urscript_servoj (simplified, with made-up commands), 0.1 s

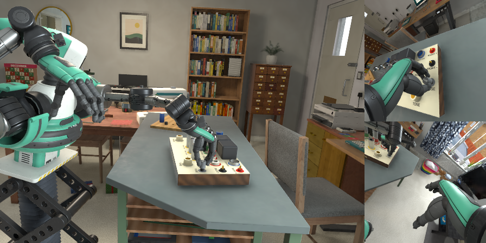R joints 137 91 -72 128 -79 104 -142, 343 -330 285, 1 0 -100, 100 0 1, 96, tips 15 -12 123, 21 106 124, 4 106 125, -13 107 122, -28 104 102. L joints 103 -5 -85 53 53 -101 95, 632 -41 81, -1 0 -100, -75 -67 1, 14, tips 15 -32 124, 24 -60 125, 6 -61 125, -10 -40 62, -21 -40 56. Torso joints 198. Base. Camera 675 -904 433, -13 96 -24, 99 15 5
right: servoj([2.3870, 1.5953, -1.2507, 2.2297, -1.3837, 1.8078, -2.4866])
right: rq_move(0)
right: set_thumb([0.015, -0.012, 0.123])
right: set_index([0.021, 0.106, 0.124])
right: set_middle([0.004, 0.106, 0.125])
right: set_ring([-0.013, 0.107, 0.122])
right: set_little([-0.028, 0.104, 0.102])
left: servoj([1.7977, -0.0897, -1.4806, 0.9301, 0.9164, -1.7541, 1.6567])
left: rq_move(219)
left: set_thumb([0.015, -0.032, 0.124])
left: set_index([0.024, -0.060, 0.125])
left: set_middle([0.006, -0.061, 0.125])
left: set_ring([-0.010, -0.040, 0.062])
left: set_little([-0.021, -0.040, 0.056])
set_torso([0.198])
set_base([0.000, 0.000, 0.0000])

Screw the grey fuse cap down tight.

right: servoj([2.3827, 1.5989, -1.2546, 2.2325, -1.3865, 1.8026, -2.4882])
left: servoj([1.7803, 0.1157, -1.4746, 1.2153, 0.9390, -1.5332, 1.3554])
left: rq_move(254)
left: set_thumb([0.017, -0.050, 0.118])
left: set_index([0.023, -0.052, 0.122])
left: set_middle([0.006, -0.053, 0.121])
left: set_ring([-0.010, -0.040, 0.059])
left: set_little([-0.021, -0.040, 0.054])
set_torso([0.199])
set_base([0.000, 0.000, -0.0003])
